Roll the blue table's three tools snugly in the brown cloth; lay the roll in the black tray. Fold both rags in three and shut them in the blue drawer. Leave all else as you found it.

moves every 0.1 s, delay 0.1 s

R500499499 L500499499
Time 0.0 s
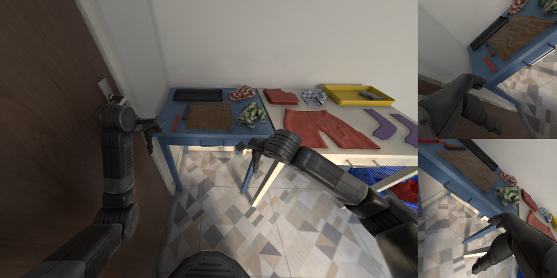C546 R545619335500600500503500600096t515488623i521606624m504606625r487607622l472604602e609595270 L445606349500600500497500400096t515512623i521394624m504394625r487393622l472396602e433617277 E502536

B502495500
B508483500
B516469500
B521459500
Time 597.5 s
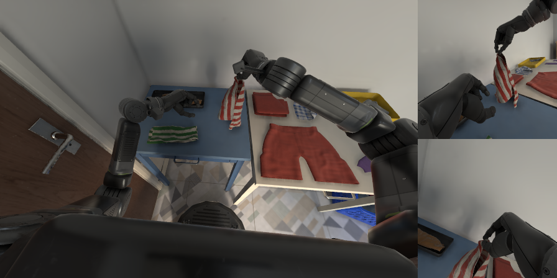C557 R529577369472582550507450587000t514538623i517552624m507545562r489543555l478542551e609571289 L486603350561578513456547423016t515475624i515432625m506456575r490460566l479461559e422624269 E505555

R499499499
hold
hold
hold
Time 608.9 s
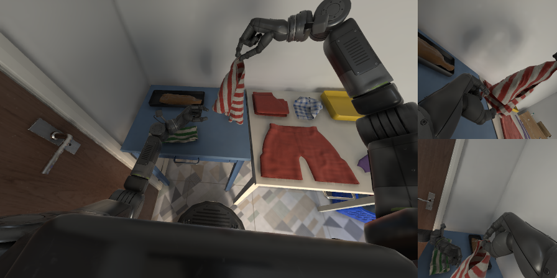C557 R526559367440580498428447545000t514538623i517552624m507545562r489543555l478542551e603564295 L496621361600496492492500400022t515479624i515428625m506456575r490460566l479461559e432628265 E505555

R499499499
hold
hold
hold
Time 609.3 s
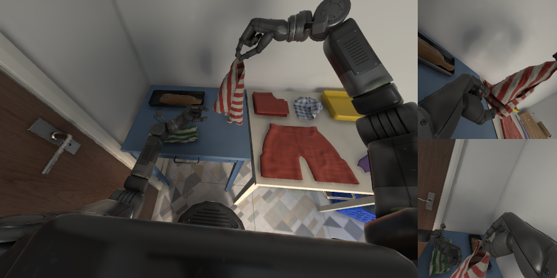C557 R526559367440580498428447546000t514538623i517552624m507545562r489543555l478542551e603564295 L497621361600496492492500400022t515479624i515428625m506456575r490460566l479461559e432628265 E505555

hold
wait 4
R500499499501500500500
hold
hold
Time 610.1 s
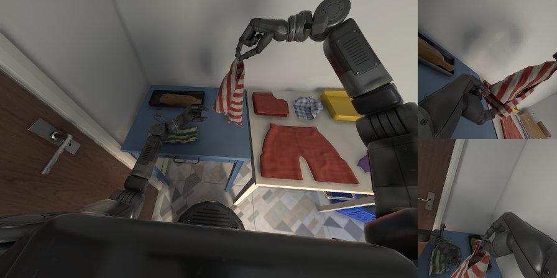C557 R526559367440580498428447545000t514538623i517552624m507545562r489543555l478542551e603564295 L497621361600496492492500400022t515479624i515428625m506456575r490460566l479461559e432628265 E505555

hold
hold
hold
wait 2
L503501498500495498500t500495500i499504500e502502492
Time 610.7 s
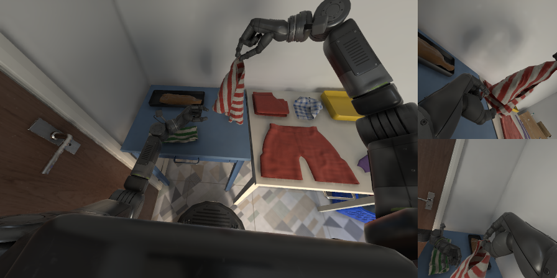C557 R526559367440580499428447545000t514538623i517552624m507545562r489543555l478542551e603564295 L497621361600496492492500400022t515479624i515428625m506456575r490460566l479461559e432628265 E505555

L507502497501490496500t500494499i500504499m500500499e505505485
L510504495501488494500t502483496i502515496m500500497r500500498l500500498e508506481
L510503495501488493500t500499500i500502500m499500500r499500500l501500500e510506482
L509503495501487493500t501492498i501509498m500500499r500500499l500500499e514506482
